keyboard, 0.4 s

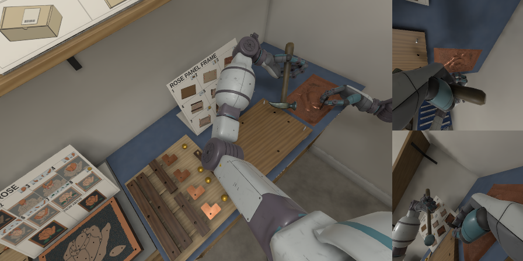R 482 720 551, -98 0 -18, -18 1 98, 4, tips 21 45 153, 29 70 155, 6 70 154. L 356 563 637, 97 -17 -18, -16 -98 8, 0, tips 20 -60 148, 30 -66 154, 5 -64 151. Base. Camera 1607, -14 84 53, 99 16 0

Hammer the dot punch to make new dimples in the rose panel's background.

R> x4 L> a28 f36 w7 k1 e4 l2 thumb 2 0 1
